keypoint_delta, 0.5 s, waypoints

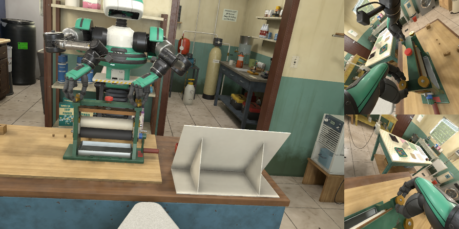R -345 350 1148, 0 100 -2, -68 -1 -73, 22, tips 14 27 125, 24 63 125, 6 65 125, -10 42 56, -22 41 51. L -96 351 1179, 0 100 -1, 89 0 45, 21, tips 15 -29 124, 24 -66 126, 6 -64 125, -10 -41 57, -22 -42 51. Base. Camera 630, 4 31 95, 99 -12 0

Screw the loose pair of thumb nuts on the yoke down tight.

R501500499480501527517501477t501493500i500508500m500507500r500499503l501499502 L500500499491501531509501473t500507500i500493500m500493500r500502503l501501502
